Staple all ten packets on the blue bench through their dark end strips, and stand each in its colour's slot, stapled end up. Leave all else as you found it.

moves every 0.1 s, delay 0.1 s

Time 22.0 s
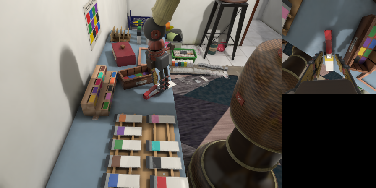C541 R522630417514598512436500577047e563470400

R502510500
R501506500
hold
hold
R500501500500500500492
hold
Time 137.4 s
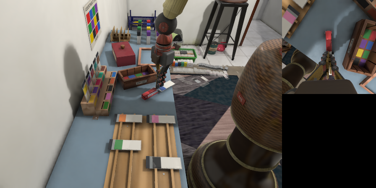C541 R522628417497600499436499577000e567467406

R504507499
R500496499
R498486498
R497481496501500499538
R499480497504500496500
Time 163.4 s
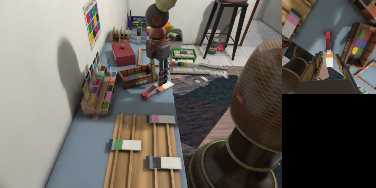C541 R520619416508599507436500577047e567461401

R501505500501500499500
R502511500502499497500
R502519500503499496500
R501524500504499496500
R501524500503499497500
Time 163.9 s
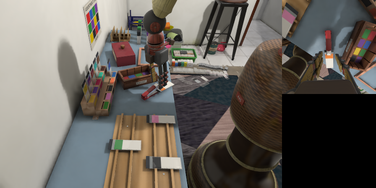C541 R520625416512599510436500577047e563465400

R501519500502500498500
R501513500
R501510500
hold
hold
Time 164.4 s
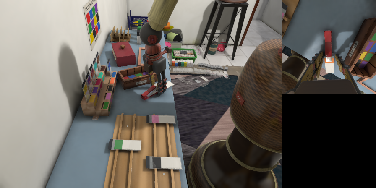C541 R520633416515598512436500577047e558473399

hold
R501501500500500500492
hold
hold
hold
hold
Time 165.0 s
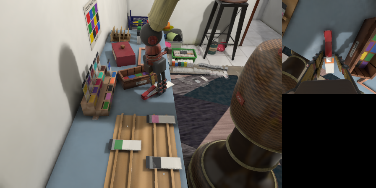C541 R520633416515598512436500577042e558473399

R501500500500500501497
hold
hold
hold
R507498505
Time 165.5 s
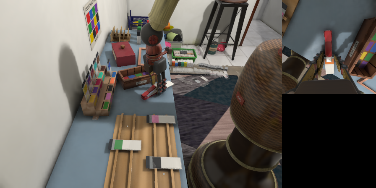C541 R520633416514598512436500577039e558473399

R513493510
R517481514498500502500
R517469514497501504500
R509459510495503507500
R498456504493505510500
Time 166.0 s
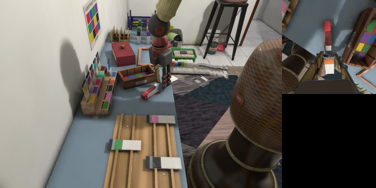C541 R526625421511599510436500577039e565465403

R485464502495506513500
R478476501498507515500
R474486500500508516500
R473489500502509517500
R475491499502510517500e504494495
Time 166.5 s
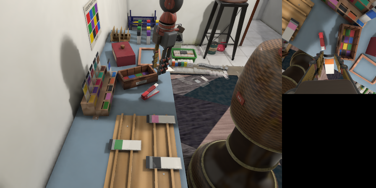C541 R518609423487599504446490584039e578451404

R475492499501510517500e501496495
R475492500501510518500
R477494500500509517500
R478493500499509518500
R478493500498509518500
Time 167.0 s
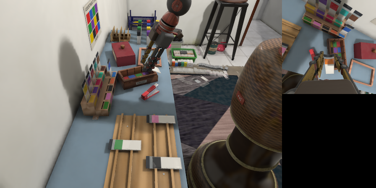C541 R505604423459591512468474591039e580450402

R478494499498509518500
R478494500497508518500
R479495501495506518500
R480495501493504518500
R480495501492502518500
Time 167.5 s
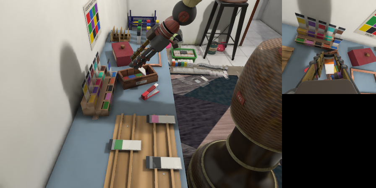C541 R493600423434574515491472596039e579454402

R481496501491501518500
R480496501490501518500
R479496501490500517500
R478496501491499517500
R477497501492500518500
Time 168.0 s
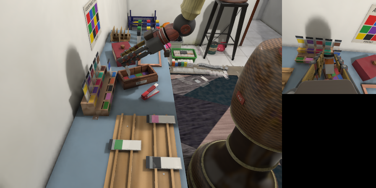C541 R481597424414551508501487599039e573464408

R474501501492501517500
R472507501493501515500
R477513500496500510500
R486515500
R494509499500500501500
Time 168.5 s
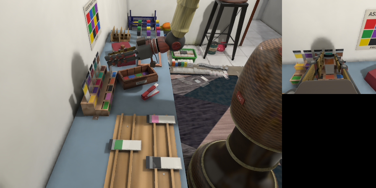C541 R468599425404527503503500600039e564481413

R499503499
hold
hold
R500504500
R500507500
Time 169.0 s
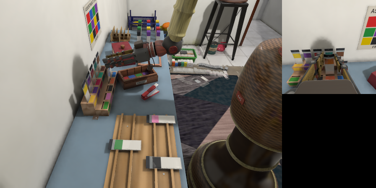C541 R466601425404526503503500600039e562484413

R501507500
R501505500
R501504499
R501505499
R501507499
